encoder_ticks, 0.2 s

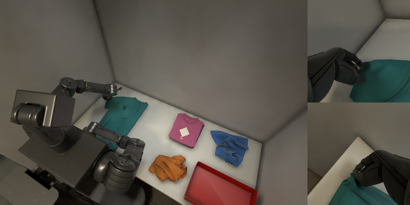R joints 38 -9 -92 86 33 -56 9, 241 256 30, 0 0 -100, 4 100 0, 0, tips 13 42 101, 19 48 106, 2 47 105, -10 41 103, -23 43 92. L joints 79 32 -118 69 59 -75 129, 582 323 48, 0 0 -100, -23 -97 0, 12, tips 9 -27 106, 21 -52 104, 3 -52 105, -11 -52 103, -23 -54 92. Torso joints 794. Base. Camera -13 -396 1069, 55 29 -78, 46 -89 -1
2482,1950,997,3030,2425,1416,2148,0,13,42,101,19,48,106,2,47,105,-10,41,103,-23,43,92,2951,2416,706,2828,2722,1190,3517,12,9,-27,106,21,-52,104,3,-52,105,-11,-52,103,-23,-54,92,794,0,0,2048

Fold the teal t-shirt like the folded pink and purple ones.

2482,1950,997,3029,2424,1416,2148,0,18,66,85,16,28,96,4,37,100,-10,41,102,-23,43,92,2946,2412,702,2820,2715,1185,3523,20,11,-24,105,21,-54,104,3,-54,105,-11,-55,103,-23,-56,92,794,0,0,2048
